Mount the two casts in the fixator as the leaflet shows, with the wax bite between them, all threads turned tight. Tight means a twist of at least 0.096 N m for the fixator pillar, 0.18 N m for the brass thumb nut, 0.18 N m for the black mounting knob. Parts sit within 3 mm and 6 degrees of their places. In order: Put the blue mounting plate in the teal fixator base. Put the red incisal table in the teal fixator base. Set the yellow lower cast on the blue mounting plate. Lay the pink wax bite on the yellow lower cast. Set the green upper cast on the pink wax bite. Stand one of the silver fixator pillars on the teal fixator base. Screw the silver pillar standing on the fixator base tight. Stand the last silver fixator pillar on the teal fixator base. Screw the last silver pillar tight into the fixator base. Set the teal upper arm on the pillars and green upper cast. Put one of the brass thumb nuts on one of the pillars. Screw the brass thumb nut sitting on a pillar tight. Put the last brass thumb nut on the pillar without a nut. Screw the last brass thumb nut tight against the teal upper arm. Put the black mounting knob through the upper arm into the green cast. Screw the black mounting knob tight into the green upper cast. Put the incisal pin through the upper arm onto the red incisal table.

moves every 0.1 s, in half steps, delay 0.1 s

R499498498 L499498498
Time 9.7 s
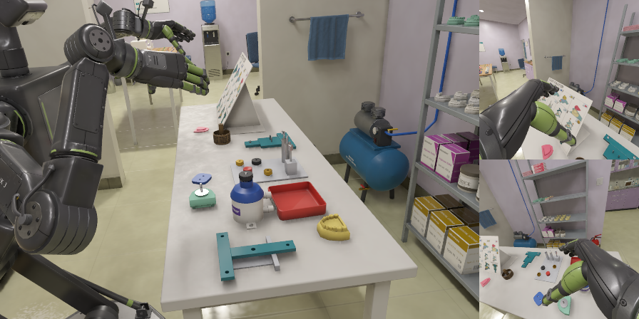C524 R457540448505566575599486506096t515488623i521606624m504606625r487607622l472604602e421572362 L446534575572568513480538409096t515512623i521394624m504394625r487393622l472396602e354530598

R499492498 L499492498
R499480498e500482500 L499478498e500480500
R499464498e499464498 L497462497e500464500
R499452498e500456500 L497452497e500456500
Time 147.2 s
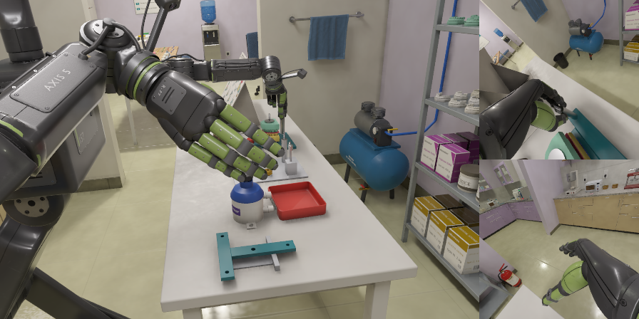C524 R497541361571564529538500408096t515488623i521606624m504606625r487607622l472604602e427538305 L527603575504600503479503402009t515470624i524445626m506446625r491460568l479461561e443551541

Lt499483495i498512496m501504497
Lm501505497
Lt499501500i502500500m500499499
Lt499504501i504497501m498497500
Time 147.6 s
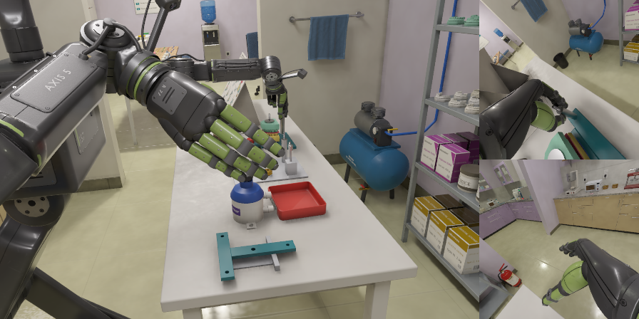C524 R497541362571564529538500408096t515488623i521606624m504606625r487607622l472604602e427538305 L527603575504600503479503402008t510469624i527449626m509443625r491460568l479461561e443551541

Lt499505501i504496501m497496500
Lt501504500i502496500m496498500
Lt505503500i498495500m495502500
Lt508501500i495494500m494505500
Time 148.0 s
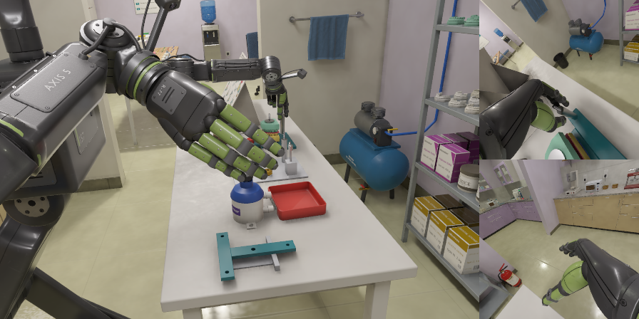C524 R497541362571564529538500408096t515488623i521606624m504606625r487607622l472604602e427538305 L527603575504600503479503402016t510473625i530445626m507440625r491460568l479461561e443551541

Lt508500500i494495500m496506500
Lt505496499i495500499m499505499
Lt502489498i496507498m502507498
Lt500483496i497512497m504508497
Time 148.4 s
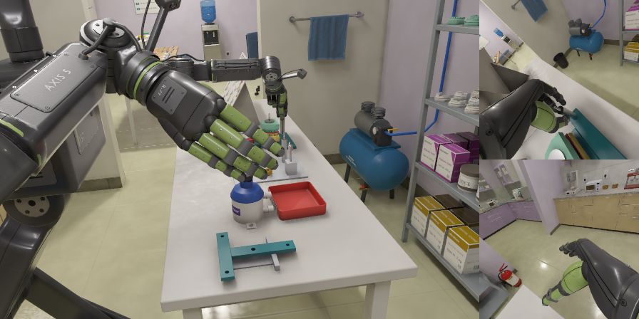C524 R497541362571564529538500408096t515488623i521606624m504606625r487607622l472604602e427538305 L527603575504600503479503402016t519474625i524440626m501446625r491460568l479461561e443551541

Lt495484496i498513497m503505499
Lm502503499
Lt496485496m501502499
hold
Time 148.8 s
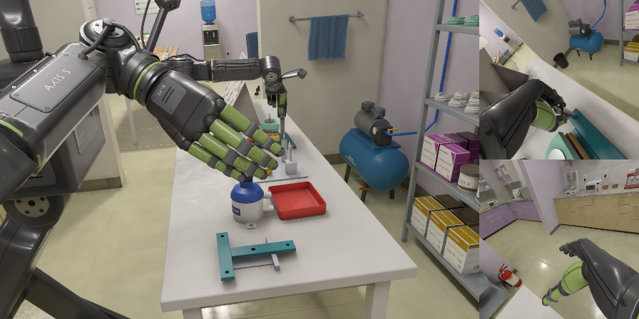C524 R497541361571564529538500408096t515488623i521606624m504606625r487607622l472604602e427538305 L527603575504600503479503402009t517470624i522444626m504449625r491460568l479461561e443551541

Lt497484495i499511496m502502498
Lt498483495i499512496
Lt498483495m502503497
Lt499482495i498512496m502504497
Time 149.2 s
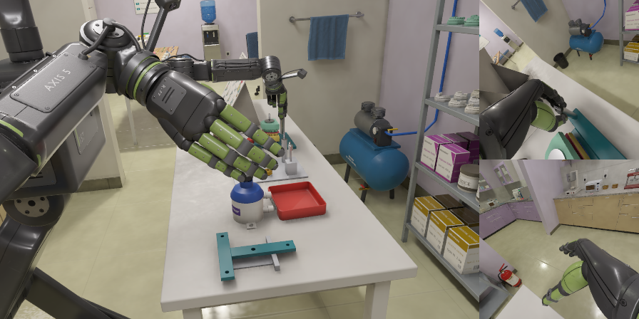C524 R497541361571564529538500408096t515488623i521606624m504606625r487607622l472604602e427538305 L527603575504600503479503402009t514470624i524445626m507446625r491460568l479461561e443551541

hold
Lt499500500i502501500m501499500
Lt499502500i503499500m499497499
Lt498504500i504497500m497496499
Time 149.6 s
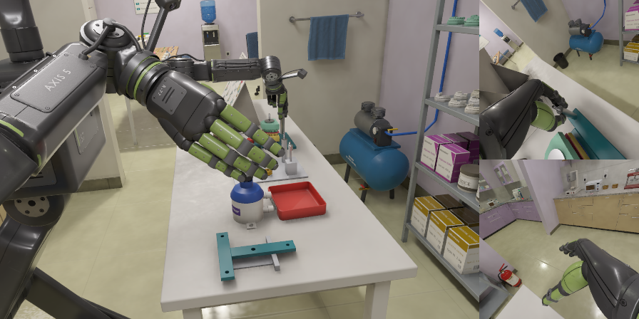C524 R497541361571564529538500408096t515488623i521606624m504606625r487607622l472604602e427538305 L527603575504600503479503402009t511469624i527448626m510443625r491460568l479461561e443551541

Lt499503500i503497500m497497500
Lt503503500i500495500m495500500
Lt507502500i496494500m494504500
Lt509501500i494495500m495506500
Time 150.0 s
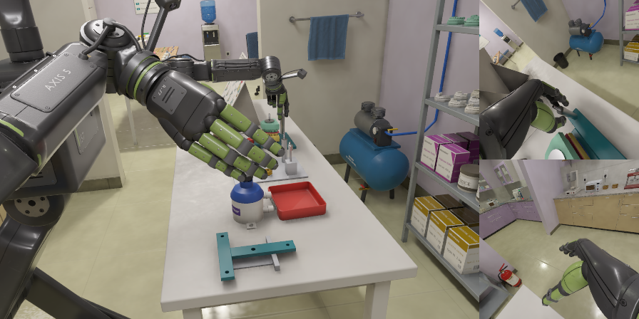C524 R497541362571564529538500408096t515488623i521606624m504606625r487607622l472604602e427538305 L527603575504600503479503402016t510473624i530444626m506440625r491460568l479461561e443551541

Lt506499500i495498500m498506500
Lt503493499i496504499m501506499
Lt500485497i496510498m503508498
Lt499482496i497512497m504508497
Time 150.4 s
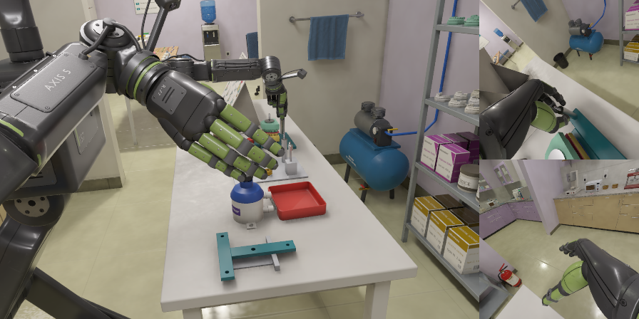C524 R497541362571564529538500408096t515488623i521606624m504606625r487607622l472604602e427538305 L527603575504600503479503402014t519472624i523441626m501447625r491460568l479461561e443551541

Lt496485496i498512497m503503499
Lt496485496m502502499
Li500512496m501502499
Lt496484495m501502498
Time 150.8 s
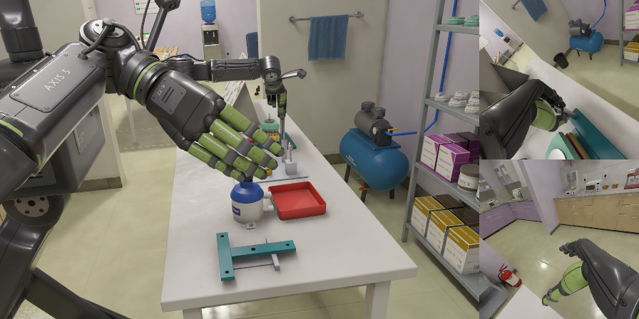C524 R496541362571564529538500408096t515488623i521606624m504606625r487607622l472604602e427538305 L527603575504600503479503402009t518470625i521444626m505448625r491460568l479461561e443551541

Lt496483495i500512496m501502498
Lm501503497
Lt499482495i498512496m502504497
hold
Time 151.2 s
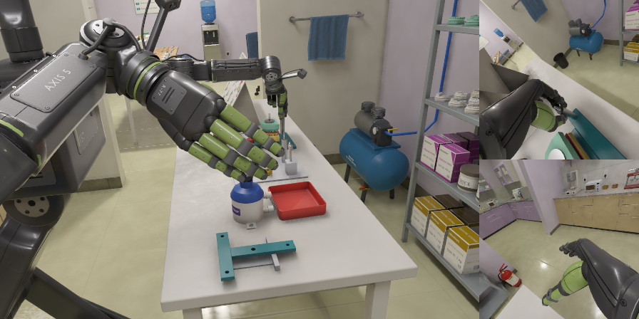C524 R497541361571564529538500408096t515488623i521606624m504606625r487607622l472604602e427538305 L527603575504600503479503402009t513470624i525446626m507445625r491460568l479461561e443551541

Li497511496m500505497
Lt499501500i502499500m499499499
Lt499504501i504497501m497496500
Lt499505500i503496501
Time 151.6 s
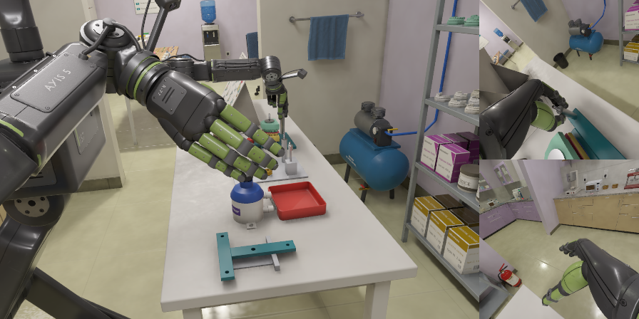C524 R497541362571564529538500408096t515488623i521606624m504606625r487607622l472604602e427538305 L527603575504600503479503402008t510469624i527449626m509443625r491460568l479461561e443551541

Lt502504500i501496500m496499500
Lt506503500i497495500m495502500
Lt509502500i495494500m494505500
Lt508500500i495495500m496505500
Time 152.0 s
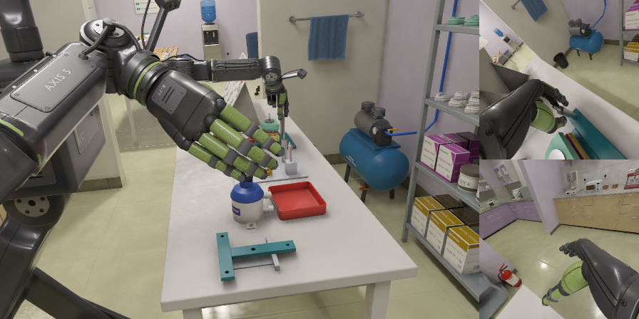C524 R497541362571564529538500408096t515488623i521606624m504606625r487607622l472604602e427538305 L527603575504600503479503402017t512474625i529443626m504441625r491460568l479461561e443551541

Lt504495499i496501499m499506499
Lt500487498i496508498m503508498
Lt499482496i496513497m504509497
Lt495484497i498512497m503505499
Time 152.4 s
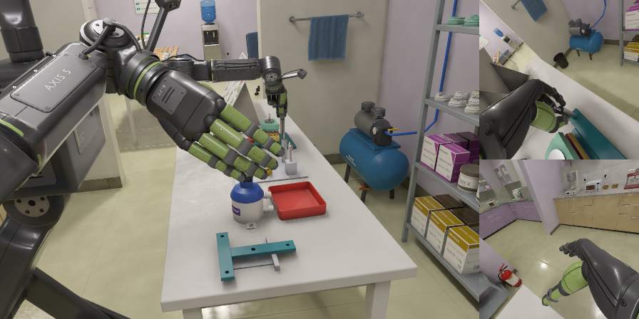C524 R497541362571564529538500408096t515488623i521606624m504606625r487607622l472604602e427538305 L527603575504600503479503402011t519471624i523442625m502448624r491460568l479461561e443551541

Lt496485496m502502499
Li499512496
Lt496484495i499512496m502502498
hold
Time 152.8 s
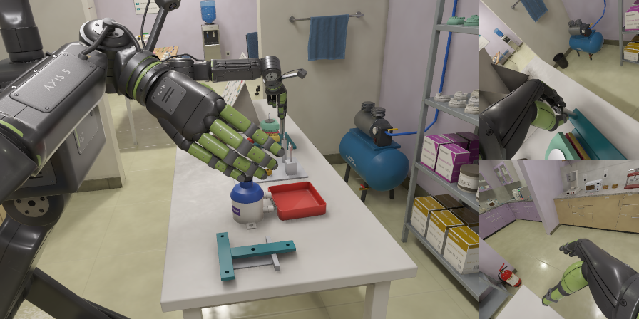C524 R497541361571564529538500408096t515488623i521606624m504606625r487607622l472604602e427538305 L527603575504600503479503402009t517470625i522444626m505448625r491460568l479461561e443551541

Lt497483495i499512496m502503497
Li499512496
Li499513496m501504497
Lt500482495m501505497
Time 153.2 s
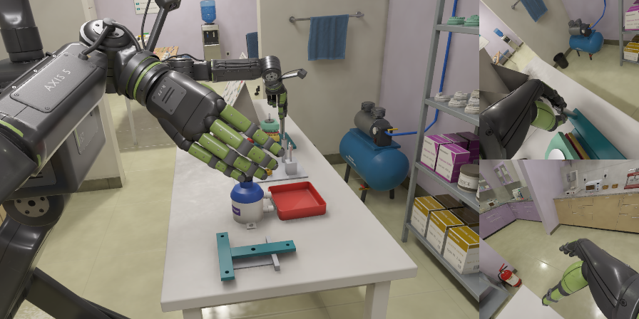C524 R497541361571564529538500408096t515488623i521606624m504606625r487607622l472604602e427538305 L527603575504600503479503402009t513469625i525446626m508445625r491460568l479461561e443551541

Lt499500500i501500500m501499500
Lt499503500i503497500m499497499
Lt499505500i504496500m497496499
Lt500504500i503497500m496498500
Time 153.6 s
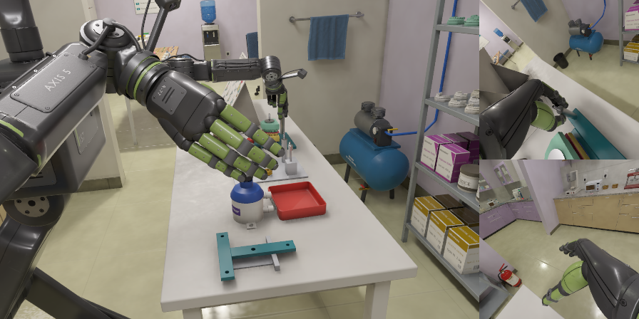C524 R497541361571564529538500408096t515488623i521606624m504606625r487607622l472604602e427538305 L527603575504600503479503402011t510470625i528447626m509442625r491460568l479461561e443551541

Lt504503500i499495500m495501500
Lt507502500i495495500m494504500
Lt509501500i494495500m495506500
Lt506497500i495498500m498506500
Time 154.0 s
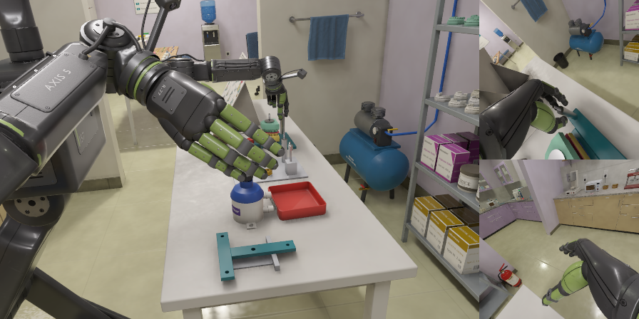C524 R497541362571564529538500408096t515488623i521606624m504606625r487607622l472604602e427538305 L527603575504600503479503402018t514475625i528442626m503442625r491460568l479461561e443551541

Lt502490499i496505499m502507499
Lt499483497i496511498m504508497
Lt499482496i497513497m504508497
Lt496485496i499512497m502503499
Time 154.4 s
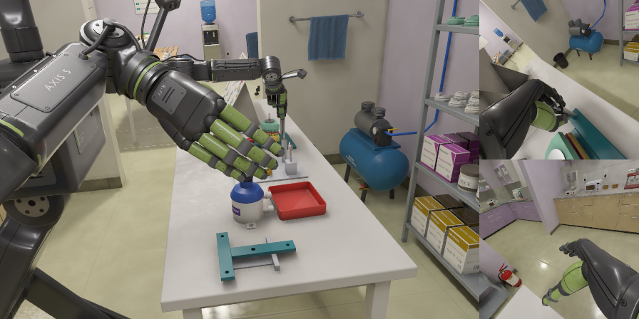C524 R497541362571564529538500408096t515488623i521606624m504606625r487607622l472604602e427538305 L527603575504600503479503402009t519470625i522443626m503449624r491460568l479461561e443551541

Lm501502499
hold
Lt496484495i499512496m502502498
Lt497483495
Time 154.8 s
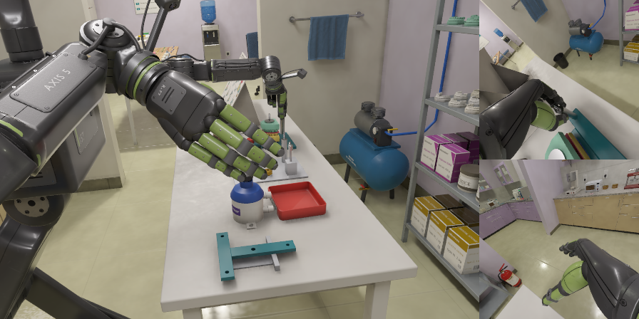C524 R497541361571564529538500408096t515488623i521606624m504606625r487607622l472604602e427538305 L527603575504600503479503402009t516470625i523444626m505448625r491460568l479461561e443551541

Li499512496m502503497
Lt499482495i498512496m501504497
Li498512496m501504497
hold
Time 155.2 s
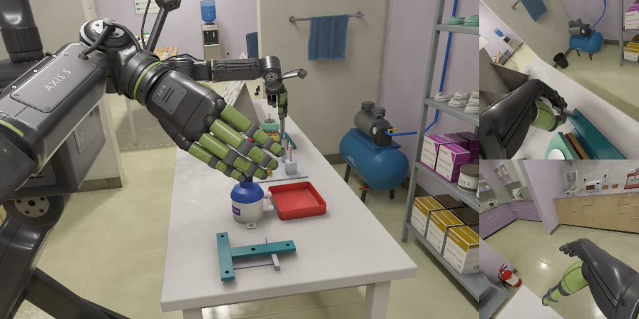C524 R497541361571564529538500408096t515488623i521606624m504606625r487607622l472604602e427538305 L527603575504600503479503402009t512469625i525447626m508444625r491460568l479461561e443551541

Lt499502500i503499500m500498500
Lt499505500i504496500m498496499
Lm497497499
Lt502504500i501495500m495499500
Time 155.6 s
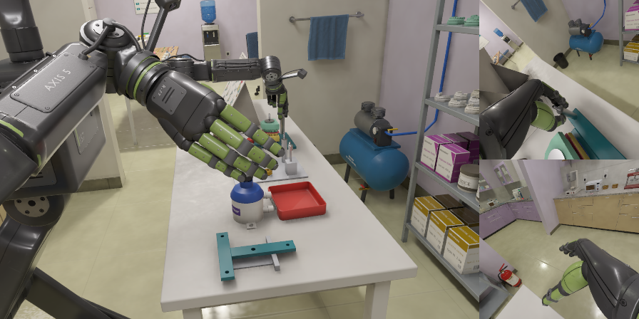C524 R497541361571564529538500408096t515488623i521606624m504606625r487607622l472604602e427538305 L527603575504600503479503402012t510471625i529447626m509441625r491460568l479461561e443551541

Lt506502500i497495500m494503500
Lt509501500i494494500m494506500
Lt507499500i494497500m497506500
Lt504494499i496502499m500506499
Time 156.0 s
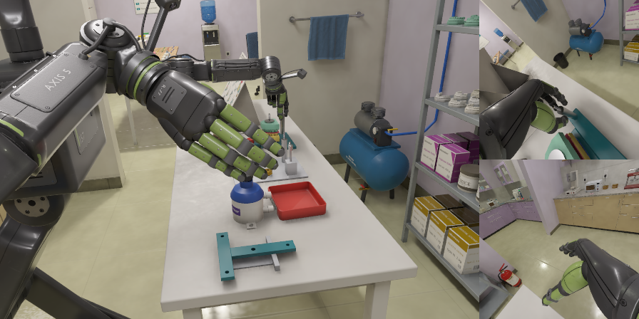C524 R497541362571564529538500408096t515488623i521606624m504606625r487607622l472604602e427538305 L527603575504600503479503402018t515474625i527441626m502443625r491460568l479461561e443551541

Lt500486497i497509498m503508498
Lt499482496i497513497m504509497
Lt496485496i498512497m503504499
Lm502502499
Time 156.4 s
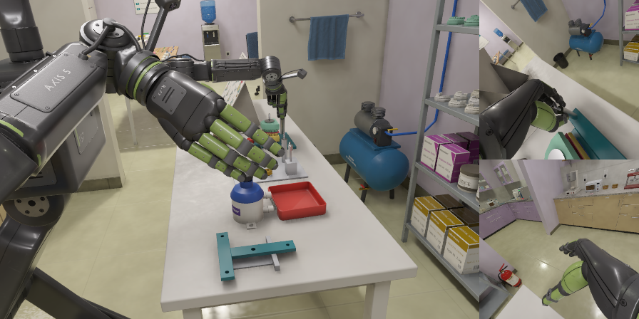C524 R497541361571564529538500408096t515488623i521606624m504606625r487607622l472604602e427538305 L527603575504600503479503402008t518470624i522443625m503450624r491460568l479461561e443551541

Lt496485496m502501499
Lt496484495i499512496
Lm502502498
L500498500500500500500t497483495i499512496m502502498
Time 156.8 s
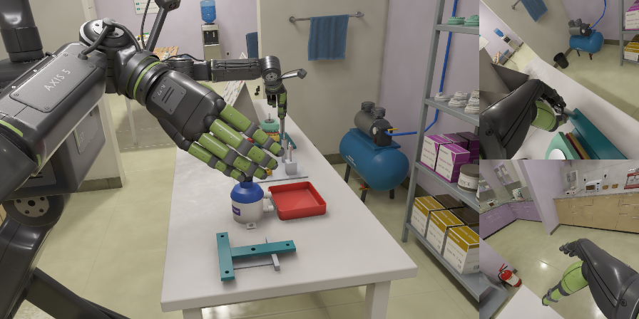C524 R496541361571564529538500408096t515488623i521606624m504606625r487607622l472604602e427538305 L527603575503600503479503402009t516470625i523444626m506448625r491460568l479461561e443551541

Li498512496
Lt499482495i498512496m501504497
hold
Lt499500500i502500500m500498499
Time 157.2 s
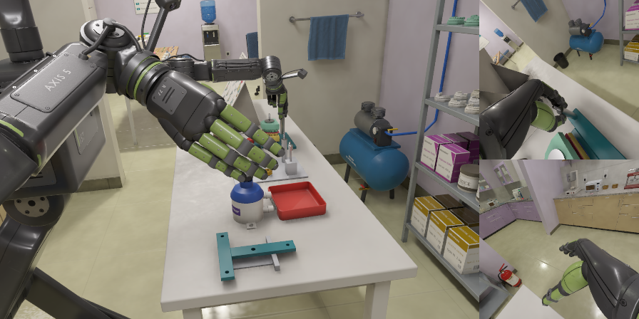C524 R497541362571564529538500408096t515488623i521606624m504606625r487607622l472604602e427538305 L527603575503600503479503402008t511469624i526448626m509444626r491460568l479461561e443551541

Lt499504501i504497501m498496500
Lt499505500i504496501m498496500
Lt502504500i502496500m497498500
Lt505503500i498495500m495502500
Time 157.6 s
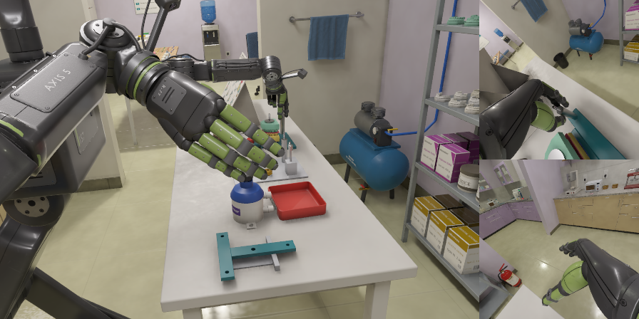C524 R497541362571564529538500408096t515488623i521606624m504606625r487607622l472604602e427538305 L527603575503600503479503402014t509472625i530446626m508440625r491460568l479461561e443551541

Lt508502500i495494500m494505500
Lt508500500i494495500m495506500
Lt505496499i495500499m498506499
Lt502489498i496506498m502507498
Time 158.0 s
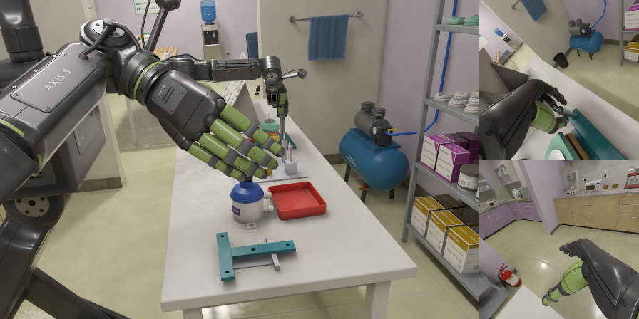C524 R497541362571564529538500408096t515488623i521606624m504606625r487607622l472604602e427538305 L527603575503600503479503402018t517475625i526440626m501444625r491460568l479461561e443551541

L497498500t500483496i497512497m504509497
Lt496484496i498513497m504505498
Lm502503499
Lt496485496m502502499
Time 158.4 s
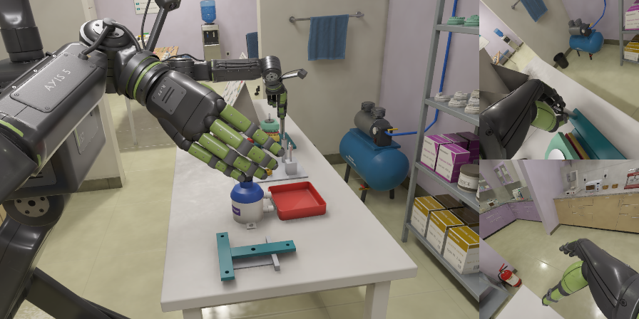C524 R497541361571564529538500408096t515488623i521606624m504606625r487607622l472604602e427538305 L527603575503600503479503402008t518470624i522444626m504449625r491460568l479461561e443551541

Lt496484496i499511496
Li499511496m502502498
Lt497483495i499512496
Lt498483495m501504497
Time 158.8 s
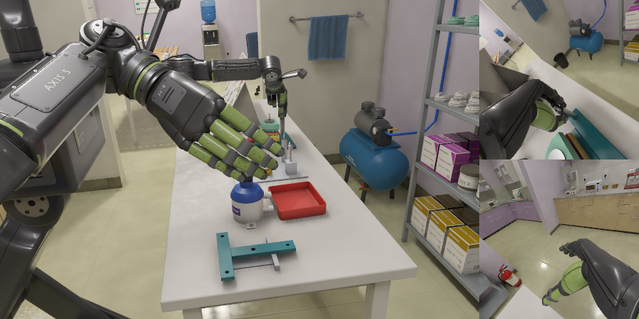C524 R497541361571564529538500408096t515488623i521606624m504606625r487607622l472604602e427538305 L527603575503600503479503402009t515470625i524445626m506446626r491460568l479461561e443551541

Lt499482495i498512497m501504497
Lm501505497
Lt499500500i502500500m501499499
Lt499503500i503498500m499498499
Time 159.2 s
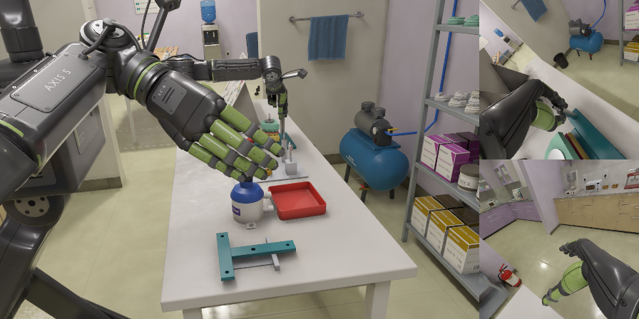C524 R497541361571564529538500408096t515488623i521606624m504606625r487607622l472604602e427538305 L527603575503600503479503402008t511469624i526448626m509443626r491460568l479461561e443551541

Lt499504500i504496500m497496499
Lt500503500m497498500
Lt503503500i500495500m496500500
Lt507502500i496494500m494504500
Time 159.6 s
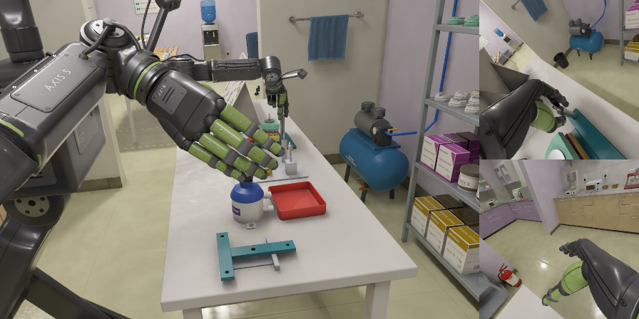C524 R497541362571564529538500408096t515488623i521606624m504606625r487607622l472604602e427538305 L527603575503600503479503402015t510473624i530445626m507440625r491460568l479461561e443551541

Lt509501500i494494500m495506500
Lt506499500i495497500m497506500
Lt503493499i496504499m501506499
Lt500485497i497511498m503508498
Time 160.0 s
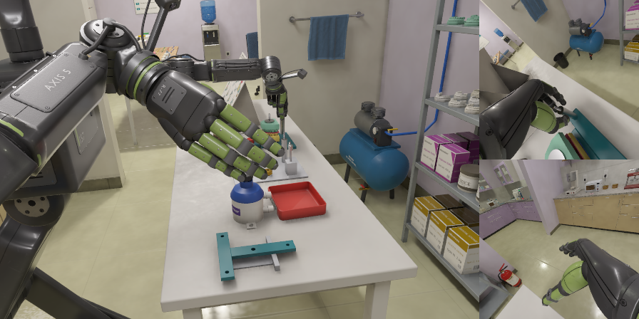C524 R497541362571564529538500408096t515488623i521606624m504606625r487607622l472604602e427538305 L527603575503600503479503402017t518474624i524439626m501445625r491460568l479461561e443551541

Lt499482496i497513497m504508497
Lt496485496i498512497m503503499
Lt496485496
Lm501501499
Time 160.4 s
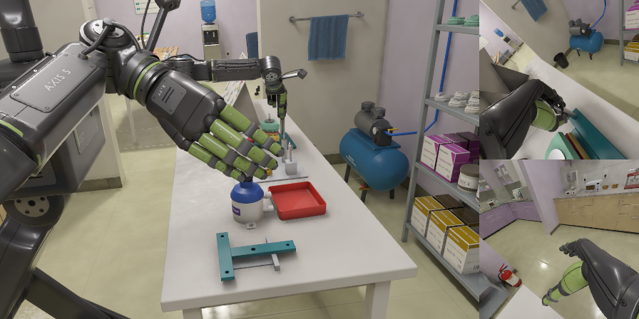C524 R497541361571564529538500408096t515488623i521606624m504606625r487607622l472604602e427538305 L527603575503600503479503402009t518470624i522444626m505449625r491460568l479461561e443551541

Lt496484495m501502498
Lt497483495i500512496m502502498
Lt497483495m502503497
Lt498482495i499512496
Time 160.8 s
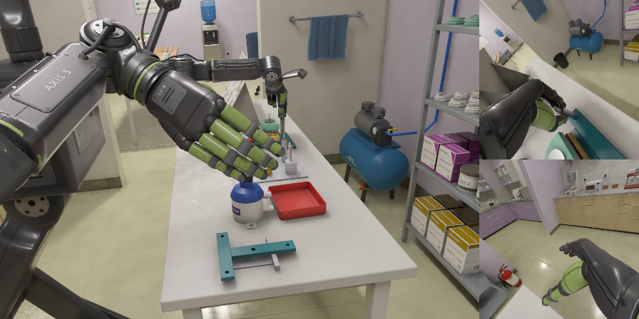C524 R497541361571564529538500408096t515488623i521606624m504606625r487607622l472604602e427538305 L527603575503600503479503402010t515470624i523445626m506446625r491460568l479461561e443551541

Li497512496m501504497
hold
Lt499501500i503500500m500499500
Lt499504500i505497500m498496499
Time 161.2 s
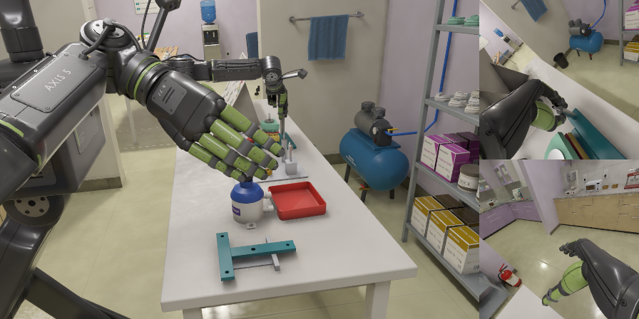C524 R497541361571564529538500408096t515488623i521606624m504606625r487607622l472604602e427538305 L527603575503600503479503402008t510469624i526448626m510443625r491460568l479461561e443551541

Lt499505500m497496499
Lt502504500i501495500m496499500
Lt505503500i497495500m495503500
Lt508501500i495494500m494505500
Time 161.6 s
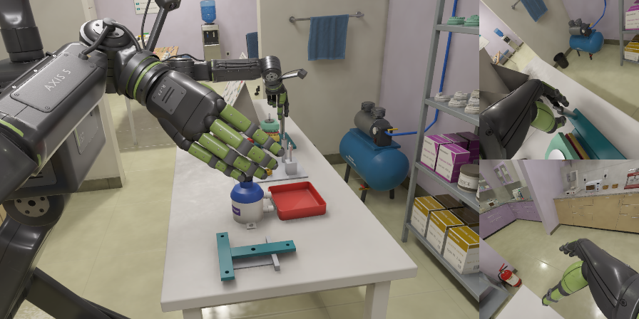C524 R497541362571564529538500408096t515488623i521606624m504606625r487607622l472604602e427538305 L527603575503600503479503402016t510474624i530445626m506440625r491460568l479461561e443551541

Lt508500500i495495500m496505500
Lt504495500i496501500m499506500
Lt501487498i496508498m503508498
Lt499482496i496513497m504509497
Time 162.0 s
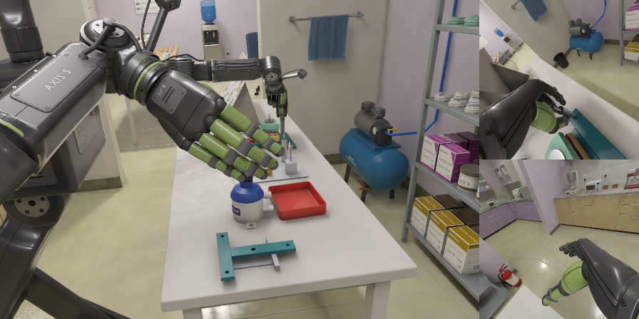C524 R497541362571564529538500408096t515488623i521606624m504606625r487607622l472604602e427538305 L527603575503600503479503402016t519474624i524439626m501446625r491460568l479461561e443551541

Lt496484496i498512497m503504499
Lt496485496
Li499512496m502502499
Lt496484495i499512496m502502498
